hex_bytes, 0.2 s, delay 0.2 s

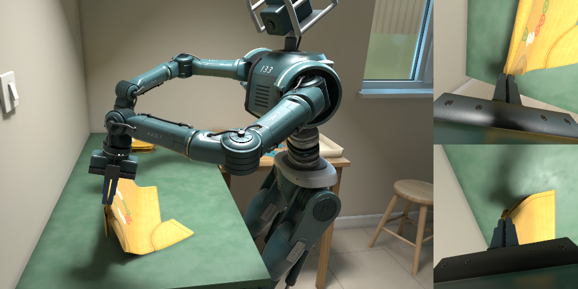R -344 442 1222, -21 98 -3, 96 21 17, 4. L -267 441 830, -22 98 -3, 96 22 19, 3. Base. Camera 616, 1 33 95, 100 -3 0

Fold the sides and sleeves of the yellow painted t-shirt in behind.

800800800800800800FC9800800800800800800FC3800800800
